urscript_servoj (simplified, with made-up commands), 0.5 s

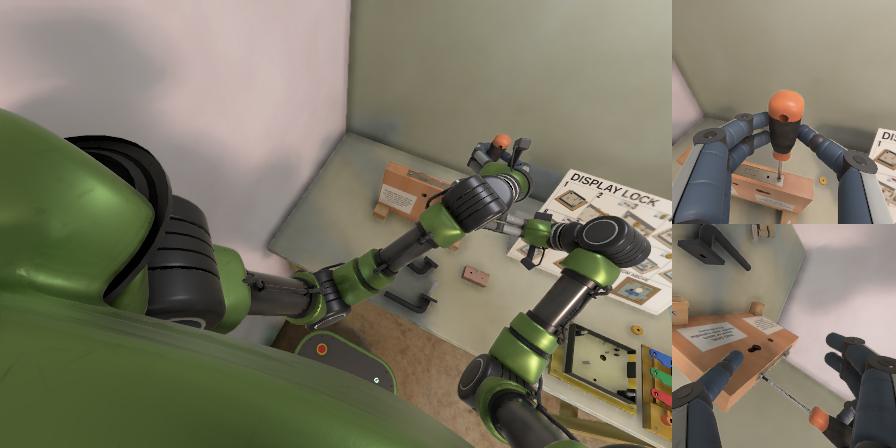R joints 12 13 110 32 -104 -104, 546 -137 233, 6 91 -41, -47 39 79, 90, tips 0 -54 145, 12 53 147, -12 53 146. L joints -40 19 114 -10 -59 110, 630 -87 365, 92 18 -34, 18 -98 -1, 25, tips 0 21 144, 12 -21 146, -12 -21 146. Torso joints 637. Base. Camera 89 29 825, 43 22 -88, 46 -89 0
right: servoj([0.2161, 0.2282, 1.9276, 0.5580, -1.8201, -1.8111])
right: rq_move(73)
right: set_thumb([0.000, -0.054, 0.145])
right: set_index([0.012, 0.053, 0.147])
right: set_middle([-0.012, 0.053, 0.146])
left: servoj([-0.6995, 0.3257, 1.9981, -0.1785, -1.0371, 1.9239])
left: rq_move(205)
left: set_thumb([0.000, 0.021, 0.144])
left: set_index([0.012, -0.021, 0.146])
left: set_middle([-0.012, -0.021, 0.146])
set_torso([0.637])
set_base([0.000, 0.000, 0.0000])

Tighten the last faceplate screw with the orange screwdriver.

right: servoj([0.2162, 0.2326, 1.9216, 0.5576, -1.8199, -1.8113])
right: rq_move(74)
right: set_thumb([0.000, -0.055, 0.145])
right: set_middle([-0.012, 0.052, 0.146])
left: servoj([-0.2456, 0.3706, 1.9161, 1.1215, -1.4894, 1.0026])
left: rq_move(235)
left: set_thumb([0.000, -0.007, 0.132])
left: set_index([0.012, 0.004, 0.136])
left: set_middle([-0.012, 0.004, 0.136])
set_base([0.000, 0.000, 0.0005])
